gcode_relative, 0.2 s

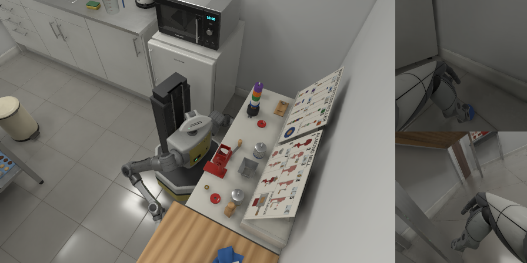R 308 -527 208, 85 17 -49, 24 -97 7, 48, tips 11 7 134, 16 95 136, 7 47 80, -11 44 71. L 210 842 150, 25 58 -78, 92 -40 0, 37, tips 13 -14 127, 16 -87 128, 7 -47 80, -11 -43 71. Base. Camera 747 -733 2064, -39 43 -81, 76 65 -1

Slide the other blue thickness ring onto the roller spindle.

T2 G91 G1 X0.6 Y-0.7 Z-19.3 A0.0 B0.0 C0.0 S37.7
